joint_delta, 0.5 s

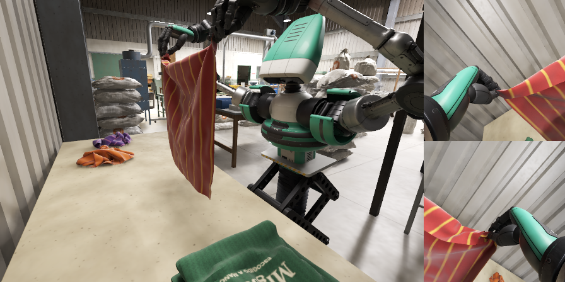R joints 131 53 -73 106 68 -75 48, 537 -162 1352, 58 8 -81, 81 11 58, 0, tips 16 39 125, 21 52 126, 4 48 126, -13 47 121, -28 49 109. L joints 137 59 -81 105 73 -71 44, 537 203 1352, 57 -7 -82, -81 10 -57, 0, tips 14 -44 124, 22 -52 126, 4 -43 124, -13 -47 122, -28 -49 109. Torso joints 226. Base. Camera 771 614 1268, -46 -84 -29, -88 48 1

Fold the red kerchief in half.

R490514495519495484514500t504540478i498479489m501487494r500500500l500500500 L490509494521488483521500t506464479i497524488m502507496l500500500 B500500500
